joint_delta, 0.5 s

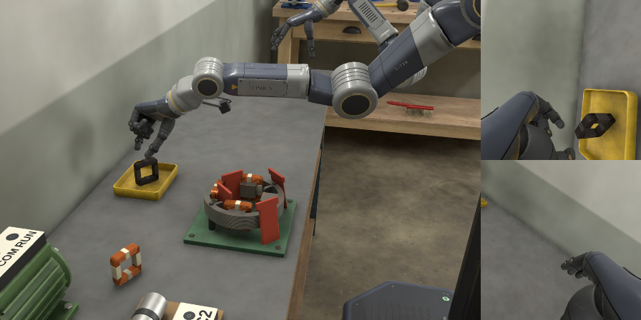R joints 44 24 -13 106 39 -92 -20, 487 -315 1001, 13 19 -97, 98 14 16, 96, tips 15 -12 123, 21 106 124, 4 106 125, -13 107 122, -28 104 102. L joints -9 50 29 45 -6 -44 -67, 747 239 900, 36 41 -84, -79 61 -3, 18, tips 15 -24 124, 15 -70 125, 6 -43 73, -10 -41 65, -22 -40 58. Torso joints 638. Base. Camera 307 1178 1394, 20 -87 -46, -97 -23 1

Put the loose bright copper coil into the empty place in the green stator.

R500500500500500501500500 L570482541579529429426501t500500500i500500500m500500501r500501501l501500501 B500500500
